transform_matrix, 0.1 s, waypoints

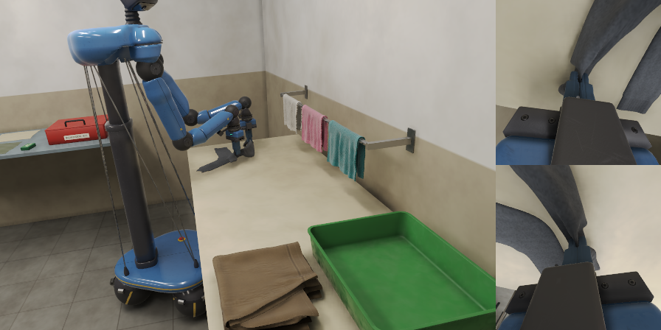R 454 -12 64, 4 1 -100, 55 -84 2, 4. L 565 178 63, 5 0 -100, -100 -2 -5, 5. Base. Camera 159 -1850 702, 17 92 -36, 97 -21 -7
right matrix: 0.837 0.546 0.043 0.454 0.546 -0.838 0.007 -0.012 0.040 0.017 -0.999 0.064; gripper: 0.004
left matrix: 0.023 -0.999 0.047 0.565 -1.000 -0.023 0.001 0.178 0.000 -0.047 -0.999 0.063; gripper: 0.005
base: 0.000 0.000 0.000

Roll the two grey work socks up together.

right matrix: 0.840 0.542 0.039 0.404 0.542 -0.840 0.006 -0.013 0.036 0.016 -0.999 0.065; gripper: 0.001
left matrix: -0.009 -0.999 0.040 0.506 -1.000 0.009 0.001 0.182 -0.002 -0.040 -0.999 0.065; gripper: 0.007
